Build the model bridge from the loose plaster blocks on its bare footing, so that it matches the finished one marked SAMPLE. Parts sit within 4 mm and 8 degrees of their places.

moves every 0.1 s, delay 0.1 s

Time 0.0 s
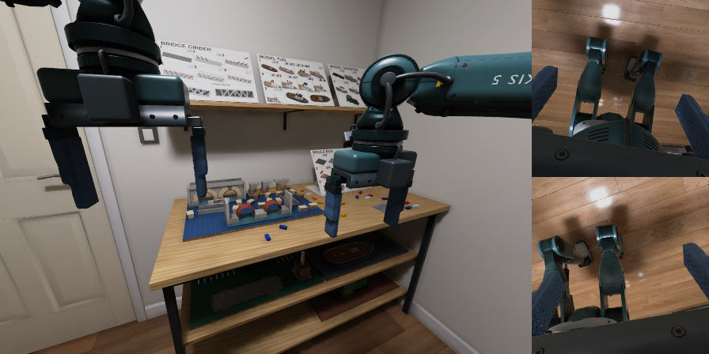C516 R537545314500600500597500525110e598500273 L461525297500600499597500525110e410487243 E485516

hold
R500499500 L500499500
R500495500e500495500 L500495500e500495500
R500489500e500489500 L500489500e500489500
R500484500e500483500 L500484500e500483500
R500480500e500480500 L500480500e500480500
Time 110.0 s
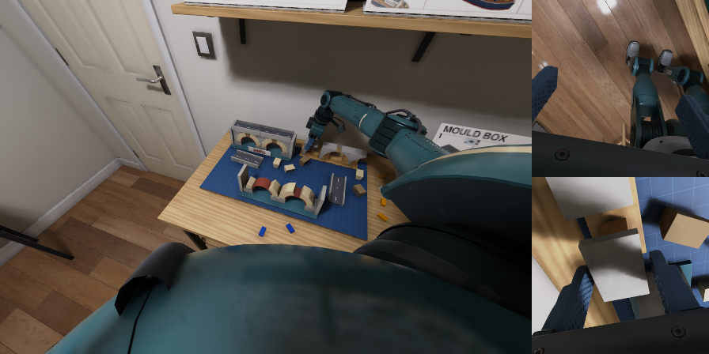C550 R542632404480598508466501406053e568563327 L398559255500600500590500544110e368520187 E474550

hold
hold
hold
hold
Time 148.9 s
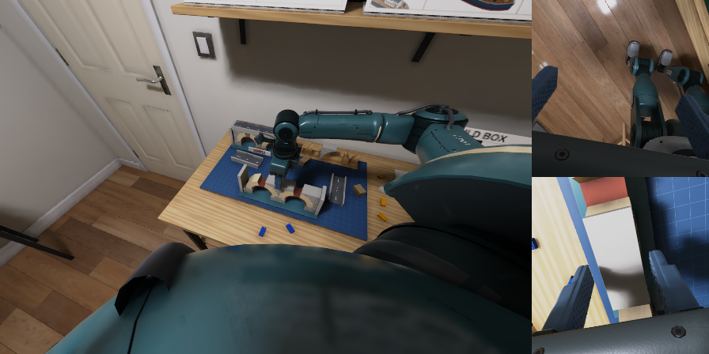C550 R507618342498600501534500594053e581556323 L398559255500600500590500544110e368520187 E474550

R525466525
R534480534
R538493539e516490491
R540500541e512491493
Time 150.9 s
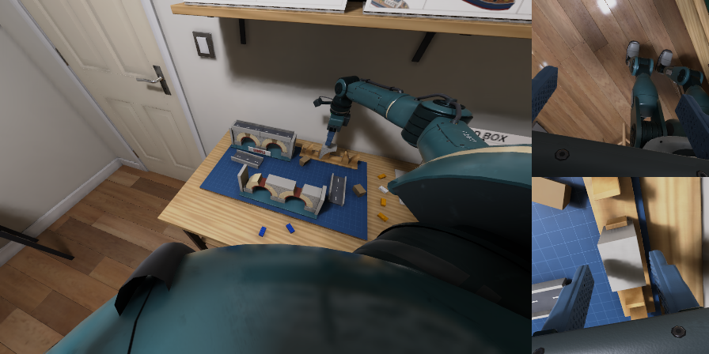C550 R560621397499600501534499594053e580554324 L398559255500600500590500544110e368520187 E474550

R500516500
R500520500e494505503
R500519501500500499500
R501516501
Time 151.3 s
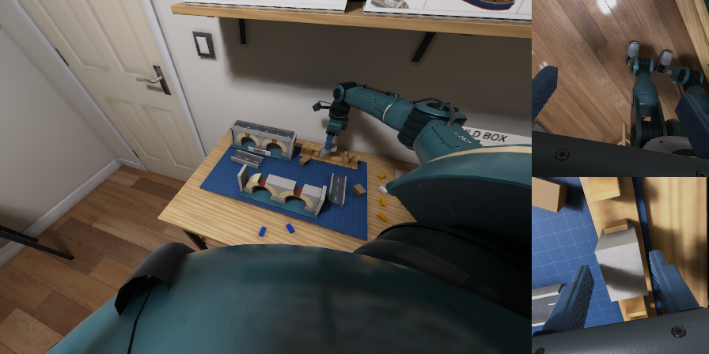C550 R561626397499600501534499594053e579556324 L398559255500600500590500544110e368520187 E474550

R501512500
R500508500
R500505500
hold
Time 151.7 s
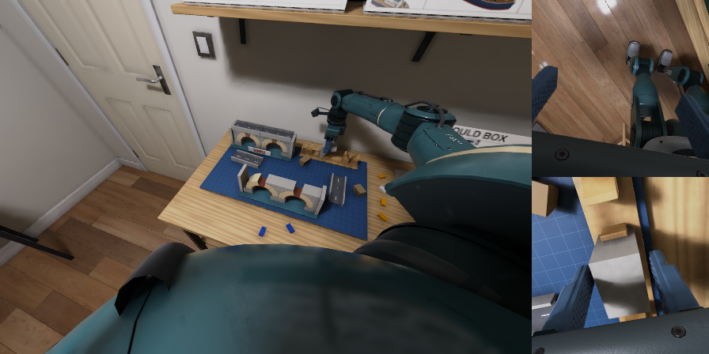C550 R561632397500600501534499594053e576558325 L398559255500600500590500544110e368520187 E474550

R500501500
hold
hold
R500500500500499500480
hold
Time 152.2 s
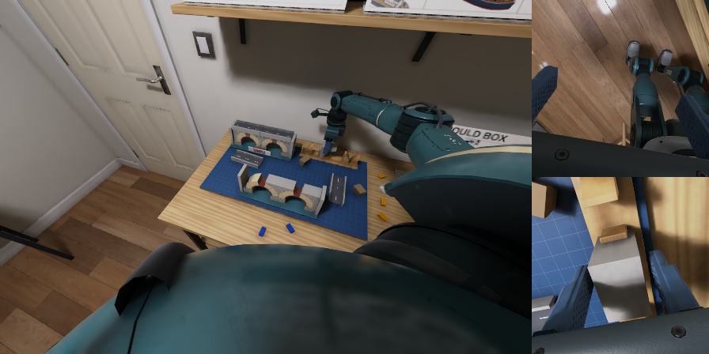C550 R561633397500600501534499594052e576558325 L398559255500600500590500544110e368520187 E474550

R500500500500500500500
hold
R500498500
R500489500500500500492
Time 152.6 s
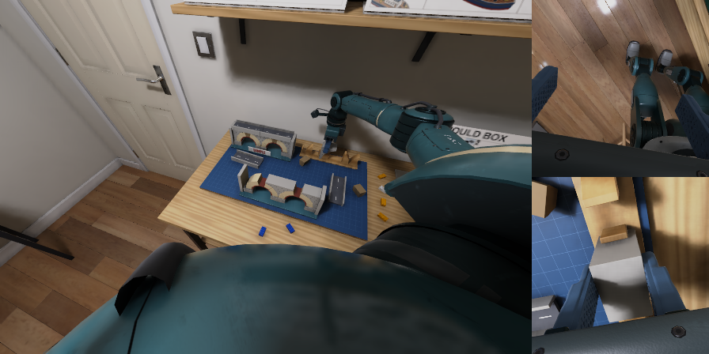C550 R561632397500600501533499594040e576558325 L398559255500600500590500544110e368520187 E474550

R500478500
R498464498
R493456495
R482454488
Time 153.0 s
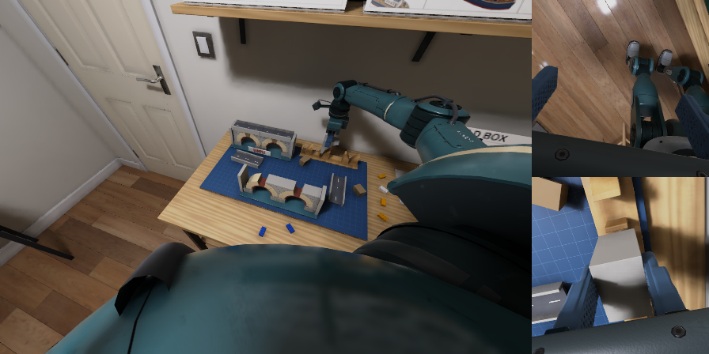C550 R560621397500600502533498594040e580554324 L398559255500600500590500544110e368520187 E474550

R469460481
R459470475e508488497
R453480472
R450488470
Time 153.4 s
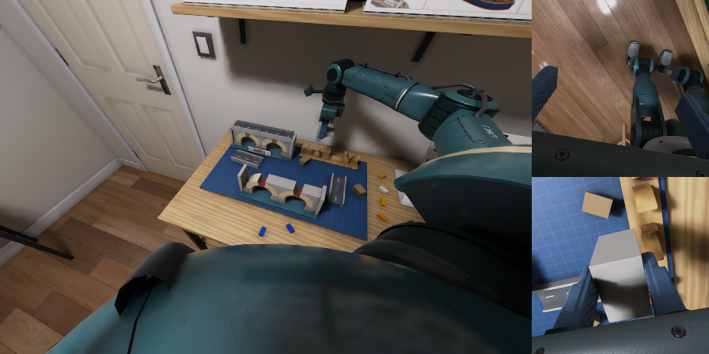C550 R546606388500600502533498594040e585548322 L398559255500600500590500544110e368520187 E474550

R449494470
R448498470
R448499470
R448499470e479502511
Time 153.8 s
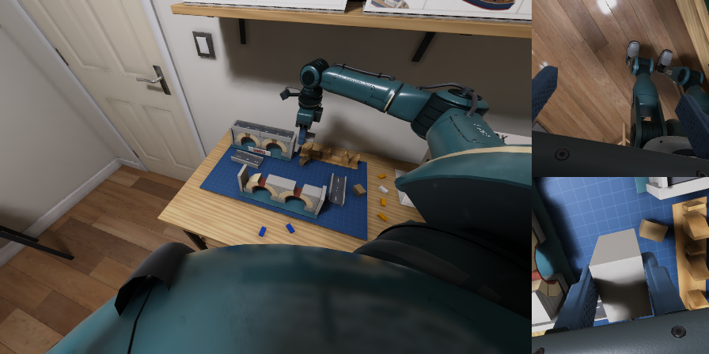C550 R521603373500600502534498594040e581549325 L398559255500600499590500544110e368520187 E474550

R448500470e477501511
R448500470
R449500470
R449501470
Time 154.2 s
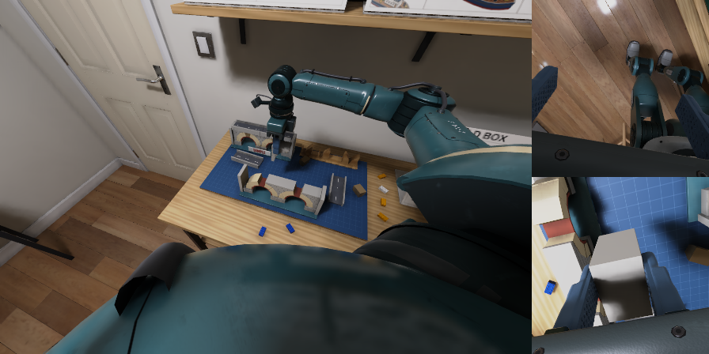C550 R502603362500600501534499594040e572550328 L398559255500600500590500544110e368520187 E474550

R451504472
R461513478
R473522485
R487523492
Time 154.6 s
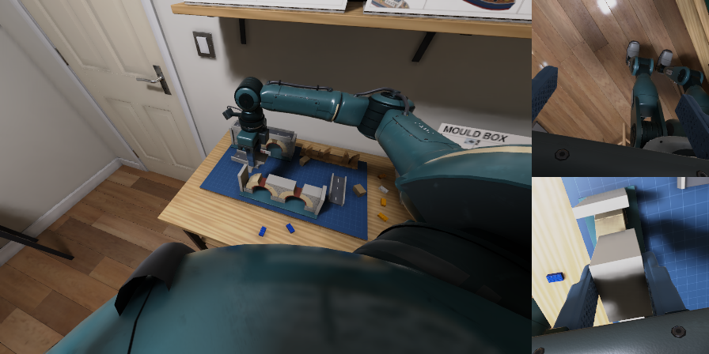C550 R483607351499600501534499594040e558554332 L398559255500600500590500544110e369520187 E474550

R496518497
R500510500
hold
hold
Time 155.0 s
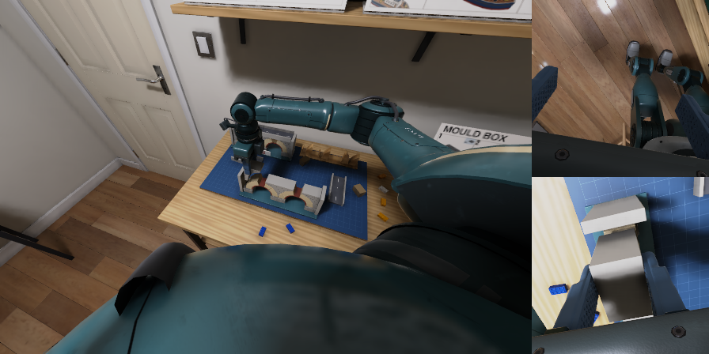C550 R481614350499600501534499594040e555558332 L398559255500600500590500544110e368520187 E474550

hold
R498507502e498500500
R496516503e495503500
R495522503
R496522503500501500500
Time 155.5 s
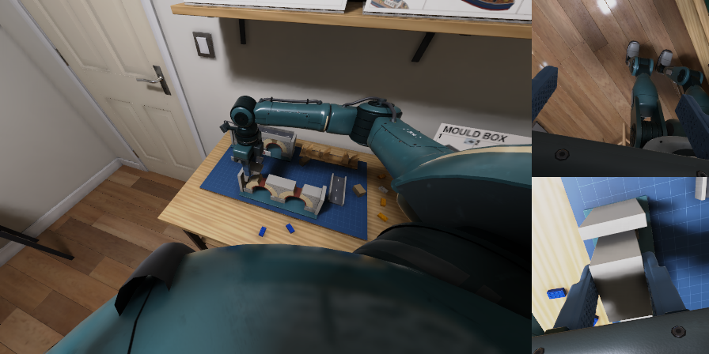C550 R480617351499600501533499594040e554558332 L398559255500600500590500544110e368520187 E474550

R497516502
R498510500
R499504500
R500503500
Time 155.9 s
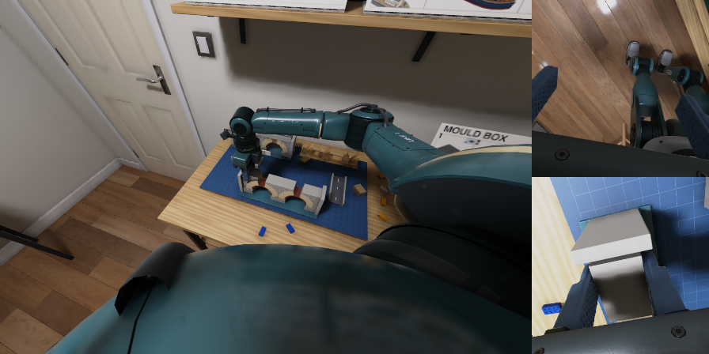C550 R479624351499600501534500594040e552561331 L398558255500600500590500544110e368520187 E474550

R500502501
R499502500
R499501500
R500501500
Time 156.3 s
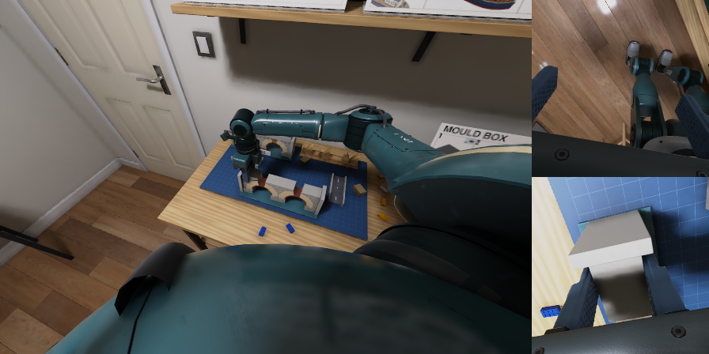C550 R479625351499600501534500594040e552562331 L398558255500600500590500544110e368520187 E474550

R500501500
R500501500
hold
hold
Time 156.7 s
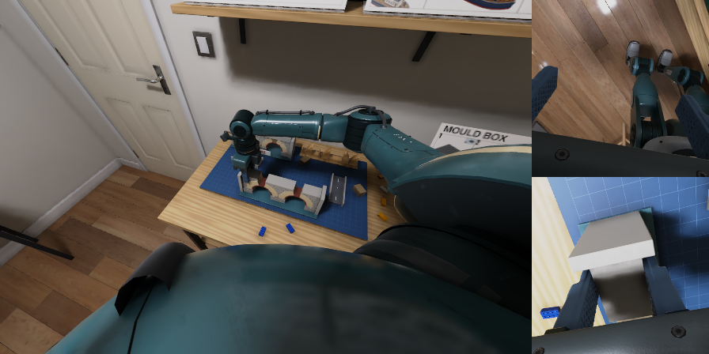C550 R479626351499600501534499594040e552562331 L398558255500600500590500544110e368520187 E474550

R500500500500500500513
hold
hold
hold
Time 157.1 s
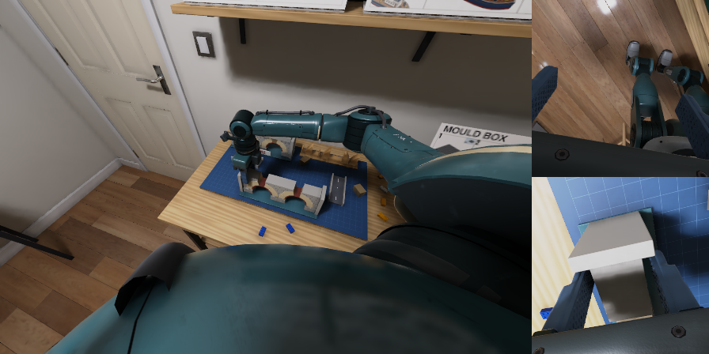C550 R479626351499600501534499594053e552562331 L398559255500600500590500544110e368520187 E474550

R500499500
R500491500
R500482500
R502471503500500501500
R505463507500499502500
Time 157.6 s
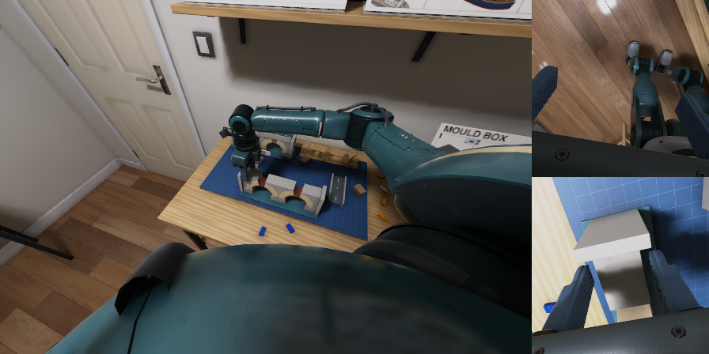C550 R479619352499600501534500594053e553559331 L398559255500600500590500544110e368520187 E474550

R511463518501499504500
R516469529502499507500
R521481538503499509500
R523491540504499510500e526494495
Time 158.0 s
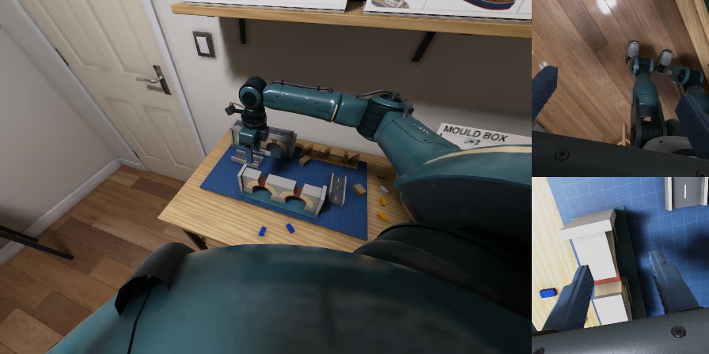C550 R485606363489599504533500595053e561554331 L398559255500600500590500544110e368520187 E474550

R521500537504499509500e521497495
R517504531503499508500
R512508522502500506500
R508507514501500504500
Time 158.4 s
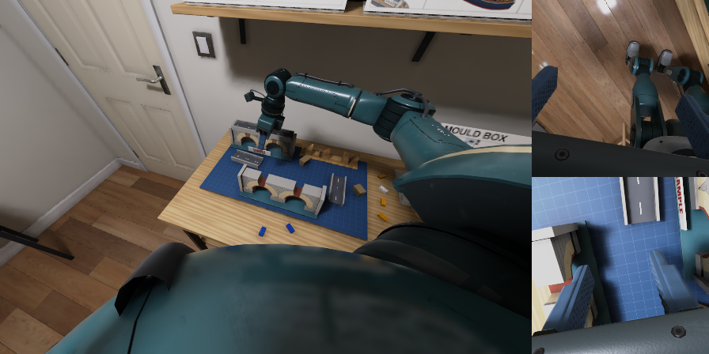C550 R493607377478597508532500595053e568554329 L398559255500600500590500544110e368520187 E474550

R503505506
hold
hold
hold
hold
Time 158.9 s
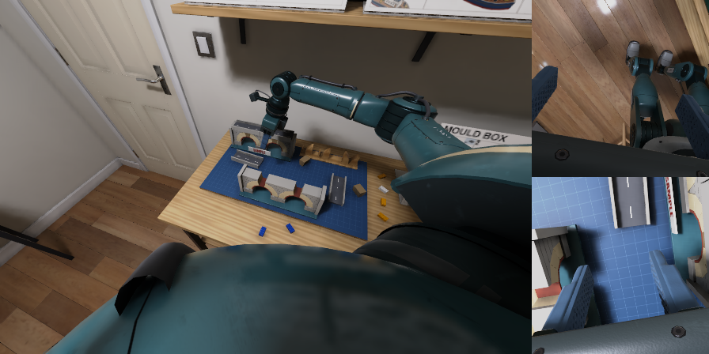C550 R494608378476597508532500595053e568555329 L398559255500600500590500544110e368520187 E474550

hold
B502503496
B505508488
B508514479
B511518472
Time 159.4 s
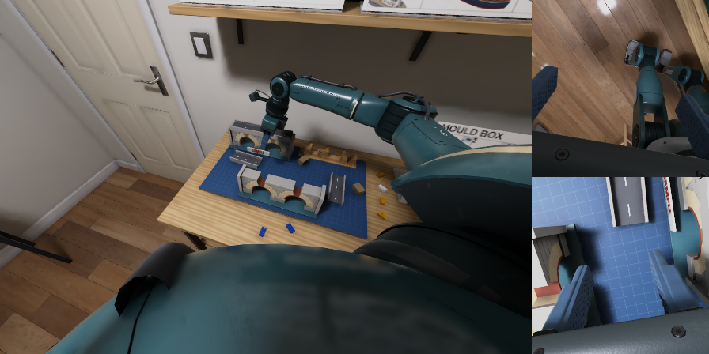C550 R493608378476597508532500595053e568555330 L398558255500600500590500544110e369520186 E474550

R500500500 B514523465
B516527458
B519530452
B521533449
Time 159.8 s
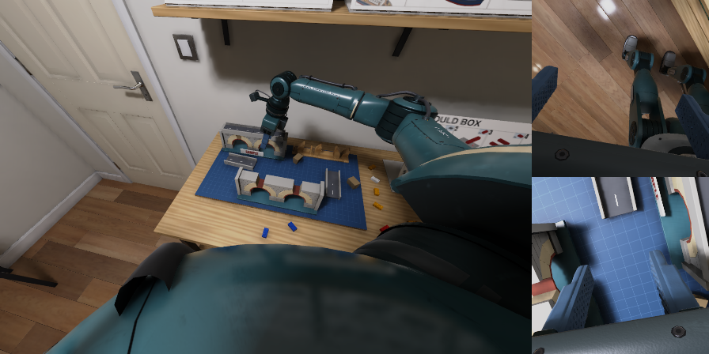C550 R494608378476597508532500595053e568555329 L398559255500600500590500544110e368520187 E474550

B522535446
B522535444
B523535444
B522535445
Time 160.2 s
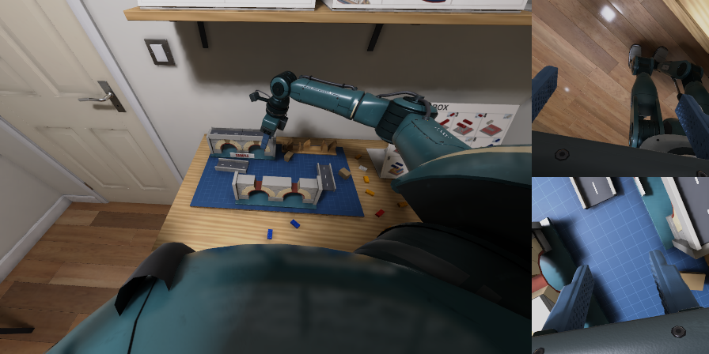C550 R494608378476597508532500595053e568555329 L398559255500600500590500544110e368520187 E474550

B521534447
B519531451
B518528456
B515524462
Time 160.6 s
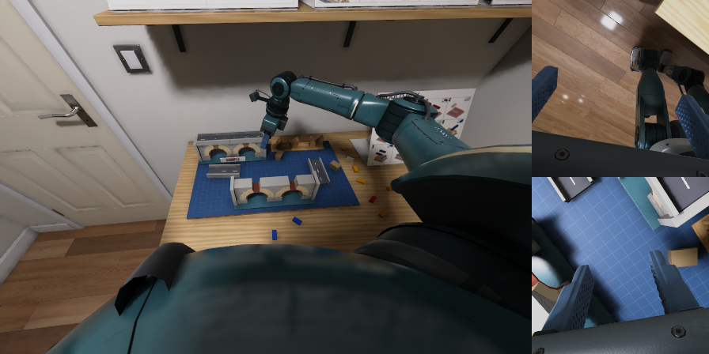C550 R494608378476597508532500595053e568555329 L398559255501600499590500544110e369520187 E474550

B512520469
B509515476
B506510484
B503505493
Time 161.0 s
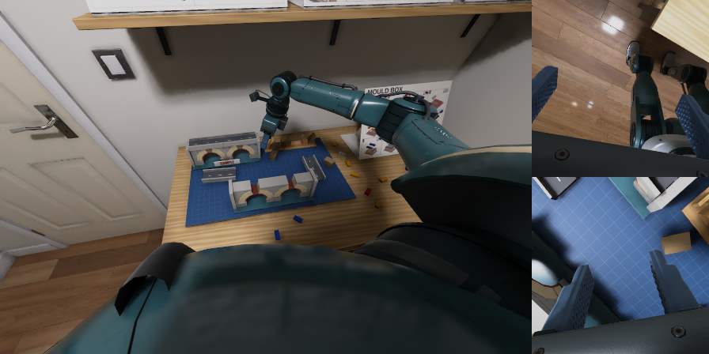C550 R494608378476597508532500595053e568555329 L398559255501600499590500544110e369520187 E474550

hold
hold
hold
hold
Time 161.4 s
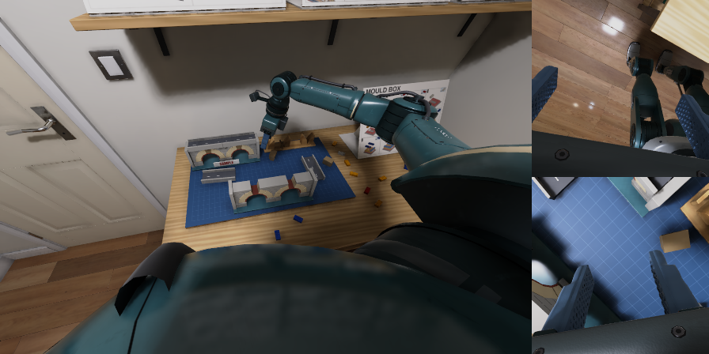C550 R494608378476597508532500595053e568555329 L398559255500600500590500544110e368520187 E474550

hold
R503502507
R508506515
R512512522
R514518527
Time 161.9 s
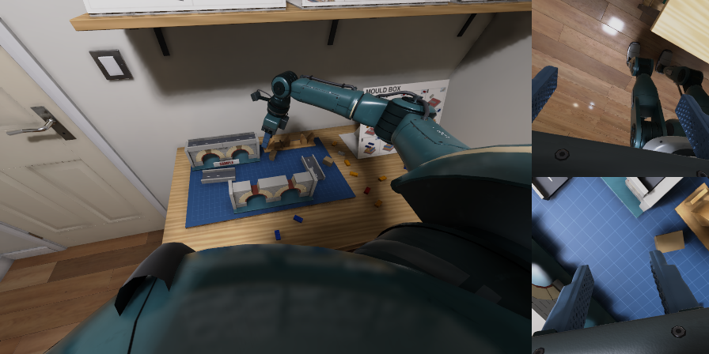C550 R495609381476597508532500595053e567555329 L398559255500600500590500544110e368520187 E474550

R515526529
R513533526501500500500
R510535518
R506532511
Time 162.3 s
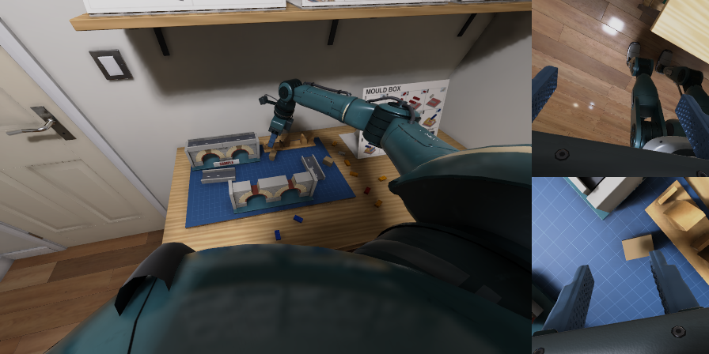C550 R502622394476597508531500595053e560560330 L398559255500600500590500544110e368520187 E474550

R503524505
R501516502
R501508501
R500503500
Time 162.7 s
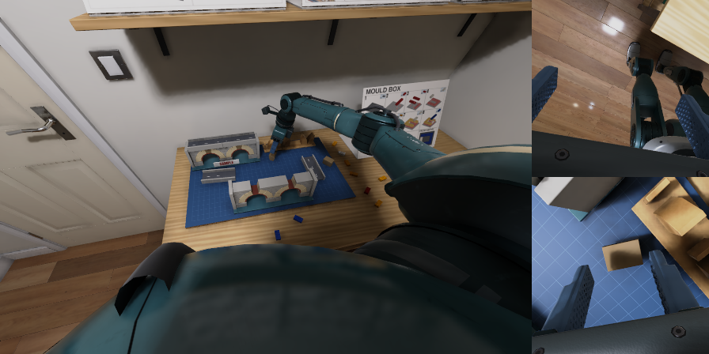C550 R503631396476597508531499595053e557563329 L398559255500600500590500544110e368520187 E474550

hold
hold
R499506501
R498513501
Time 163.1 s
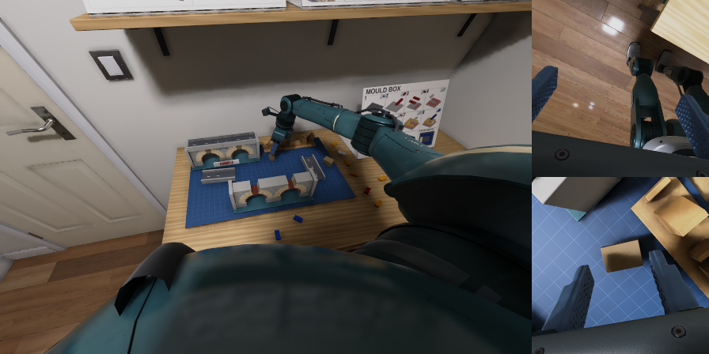C550 R503632396476597509532499595053e557564329 L398559255500600500590500544110e368520187 E474550

R498518501
R498518501501499500500
R498514501
R499510501
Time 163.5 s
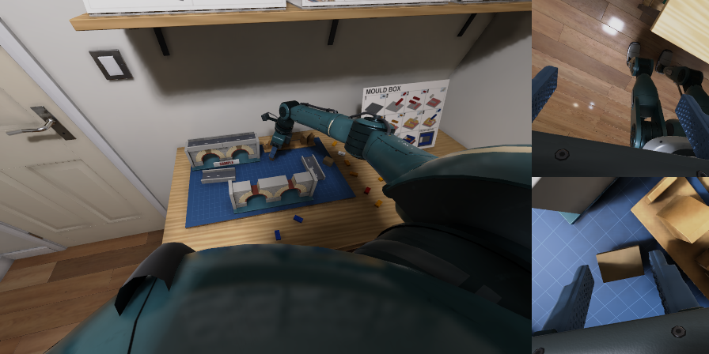C550 R502638396476597509531499595053e554566329 L398559255500600500590500544110e368520187 E474550

R499507501
R499505501
hold
hold
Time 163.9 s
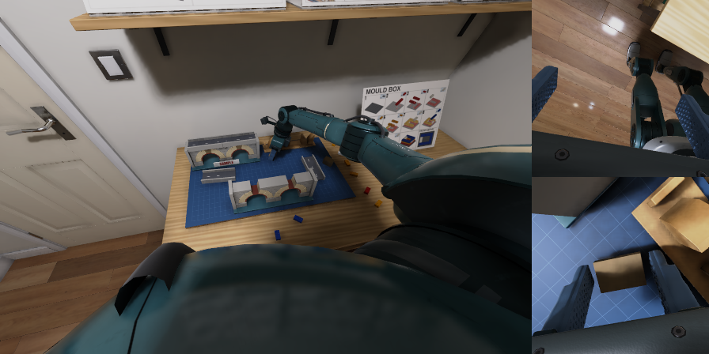C550 R502641396476597509531498595053e551568329 L398559255500600500590500544110e368520187 E474550

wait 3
R501500500
hold
hold
R500500500500500501500
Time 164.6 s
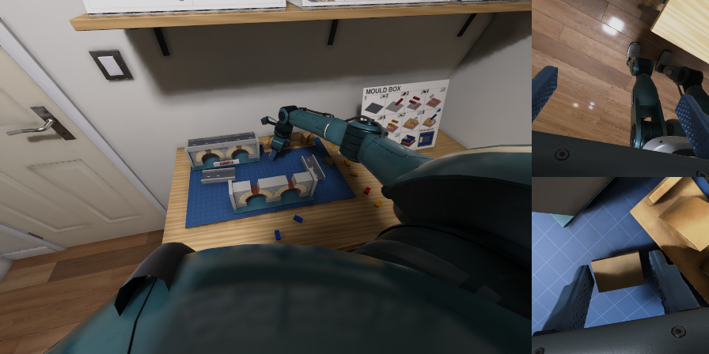C550 R502642397476597509531498595053e552568329 L398559255500600500590500544110e368520187 E474550

hold
R500500500500500500483
hold
hold
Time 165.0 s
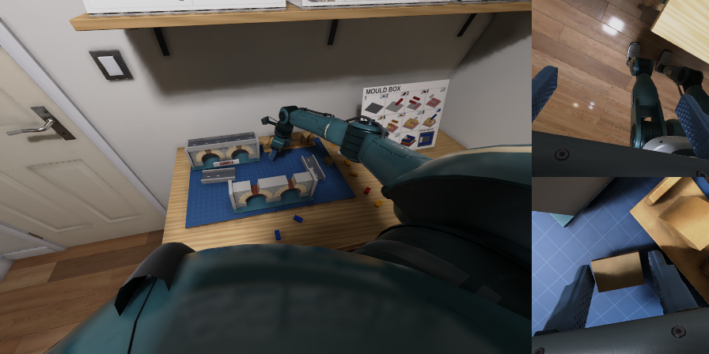C550 R502642397476597509531499595042e552568329 L398559255500600500590500544110e368520187 E474550

hold
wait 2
R500498500500500500496
R500489499
R501479497e516488502
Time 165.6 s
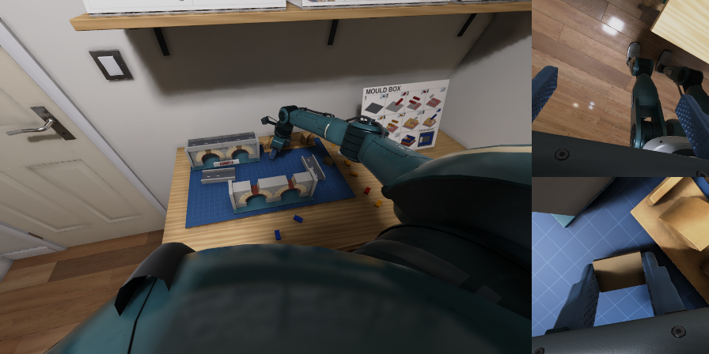C550 R502641396476597509531499595039e552568329 L398559255500600500590500544110e368520187 E474550

R504469487500496500500
R508463475500493500500
R511464462499489500500
R513468452499487500500
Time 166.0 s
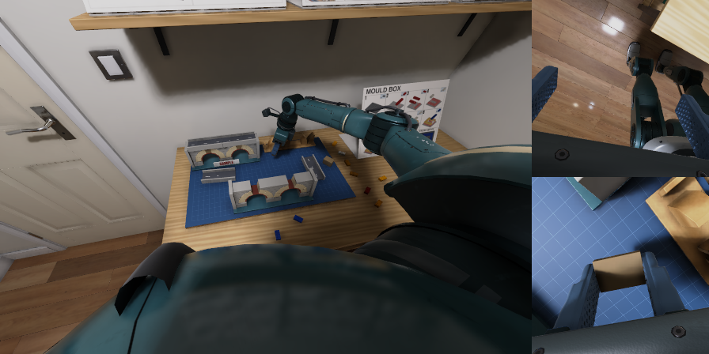C550 R505625387475597508522498598039e569561327 L398558255500600500590500544110e368520187 E474550

R514474446499485500500
R515478444499484500500
R515483442498484500500
R514487443498484500500e533485481
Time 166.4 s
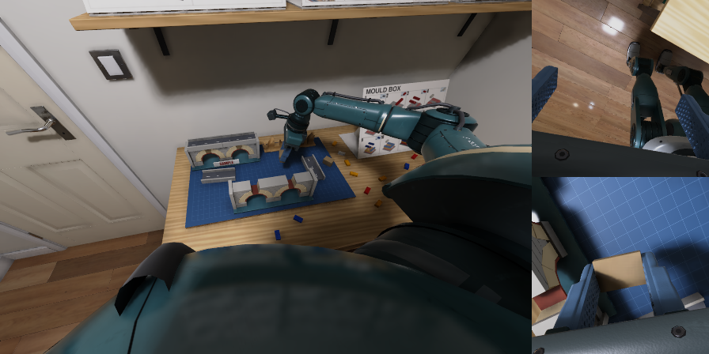C550 R511615364474597502500498600039e587555319 L398558255501600500590500544110e368520187 E474550

R513494448499485500500
R511501457499487500500
R507509472499492500500
R503512487499496500500
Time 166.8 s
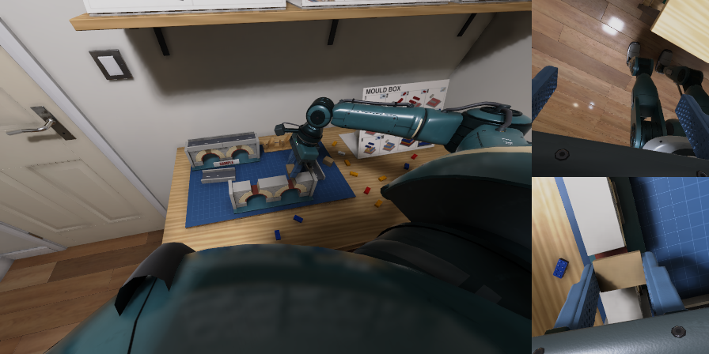C550 R516615346475597497482498598039e596552313 L398558255500600500590500544110e368520187 E474550

R501509496
R500503499
hold
hold
R500507500
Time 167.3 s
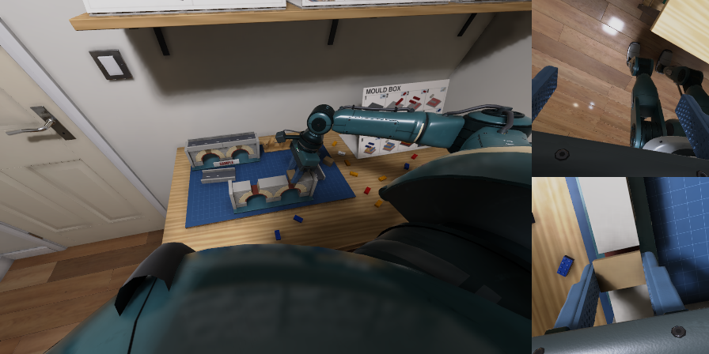C550 R516618344475597496481499598039e596552313 L398558255500600500590500544110e368520187 E474550

R499512501501499501500
R499513501
R500510501
R500508500
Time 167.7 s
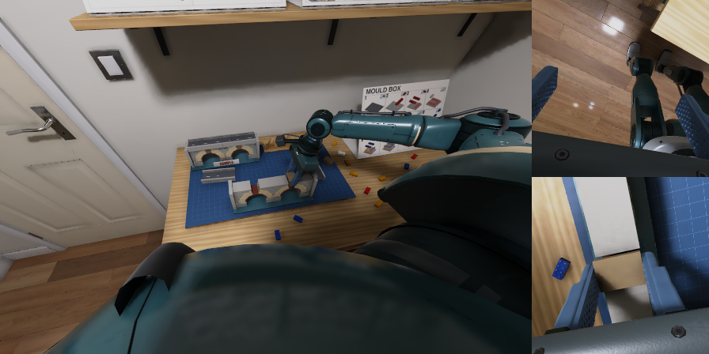C550 R516622345474596497480498598039e596554313 L398558255500600500590500544110e368520187 E474550

R500505500
hold
hold
hold
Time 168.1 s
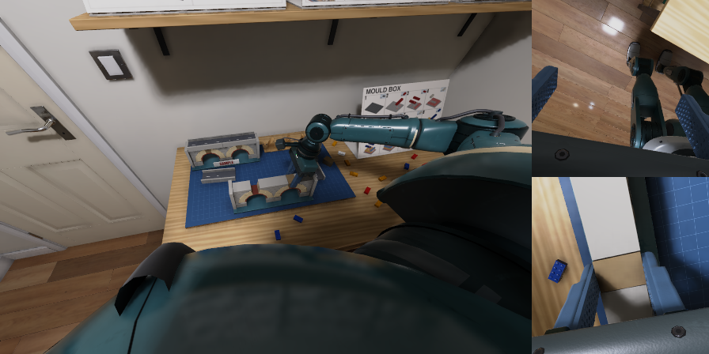C550 R516624345474597497480498598039e596554313 L398558255500600500590500544110e368520187 E474550

hold
hold
R500500500500500500514
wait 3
R500494500
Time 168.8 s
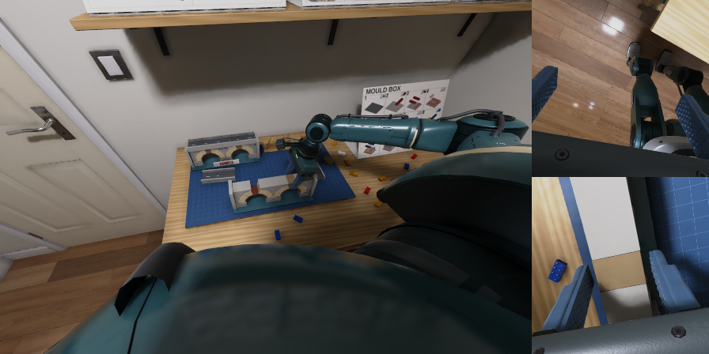C550 R516624345474597497480498598053e596554313 L398558255500600500590500544110e368520187 E474550

R500483500500499499500
R505471505500495498500
R515463512501489496500
R527464522501486495500
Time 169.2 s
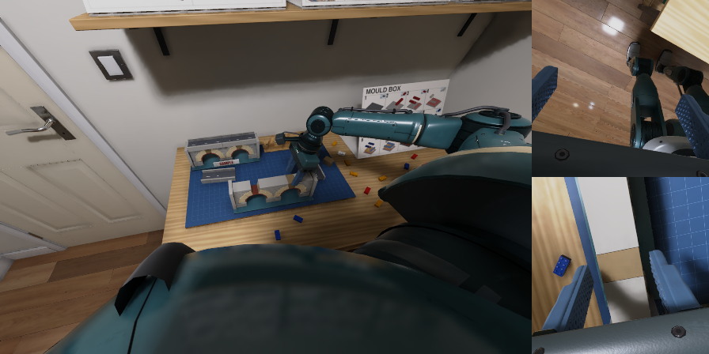C550 R517615346476597496475498597053e597551313 L398558255500600500590500544110e368520187 E474550

R538472532501485494500
R545484540502485494500
R548495542502486495500
R549505542502487495500e498498502
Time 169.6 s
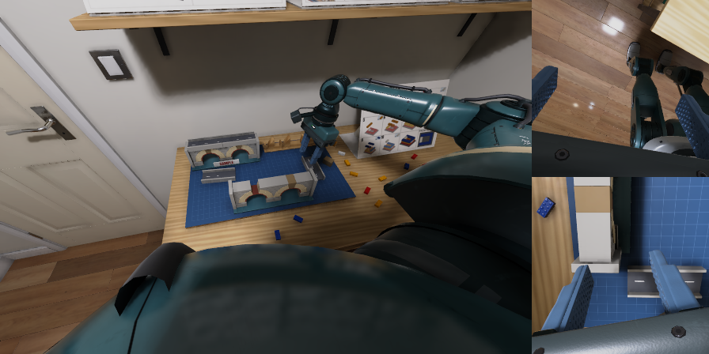C550 R531605358485599494457498590053e598548313 L398558255500600500590500544110e368520187 E474550

R548514542503487495500e495499505
R546524541504487495500
R542534538504486495500
R535540531504487495500
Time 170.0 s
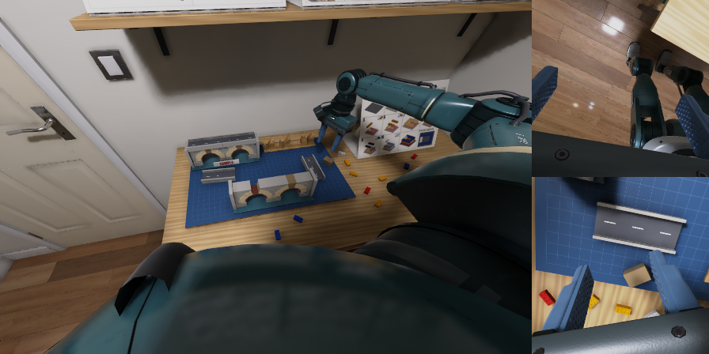C550 R552610376493600496440499580053e596548314 L398558255500600500590500544110e368520187 E474550

R524542522504488496500
R513537513504490497500
R506529506503494498500
R502519502502497498500
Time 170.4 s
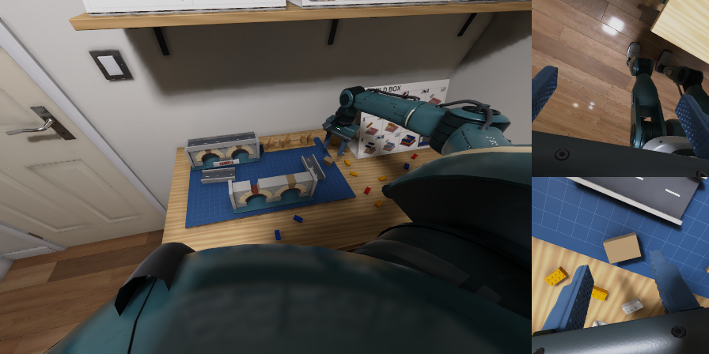C550 R563626386499600499427499568053e590554317 L398558255500600500590500544110e368520187 E474550

R500509500
hold
hold
hold
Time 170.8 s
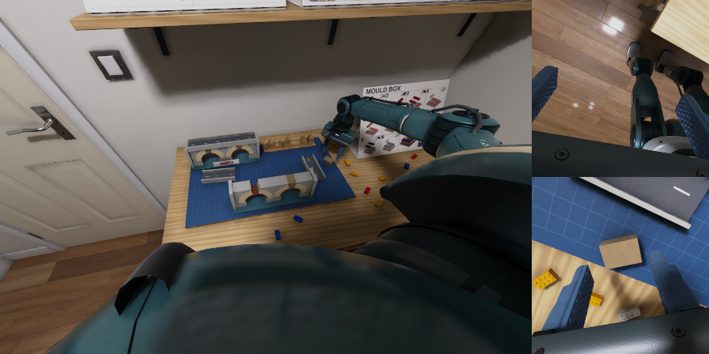C550 R563631386500600501425499566053e590556318 L398558255500600500590500544110e368520187 E474550

R500507500
R499513501
R499517501500500501500
R499518500
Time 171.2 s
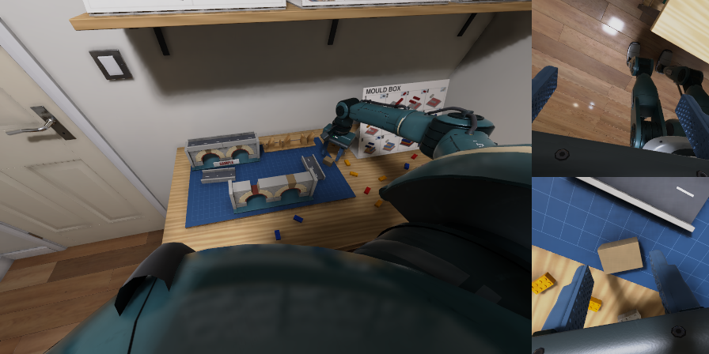C550 R563636387500600501425499566053e588558318 L398558255500600500590500544110e368520187 E474550

R500515500
R500510500
R500507500
R499505500
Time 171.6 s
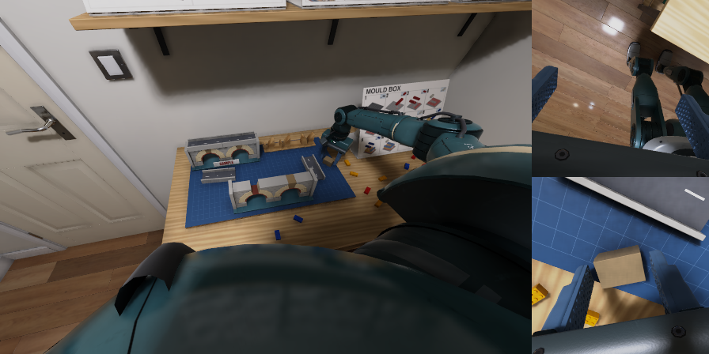C550 R563641386499600501425499566053e587560318 L398558255500600500590500544110e368520187 E474550

hold
hold
hold
R501500500500500500482
hold
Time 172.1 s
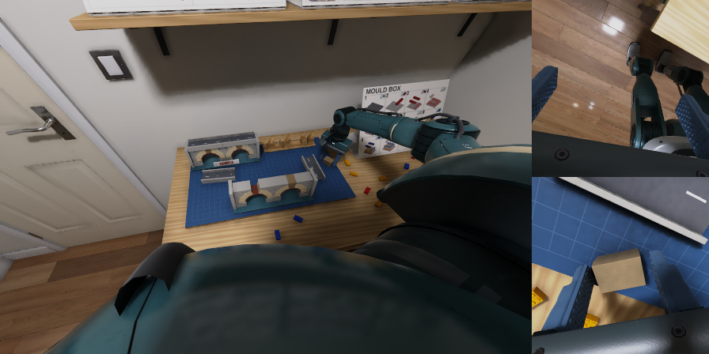C550 R563642386499600501425499566050e586560319 L398558255500600500590500544110e368520187 E474550

hold
hold
hold
hold
R499494500
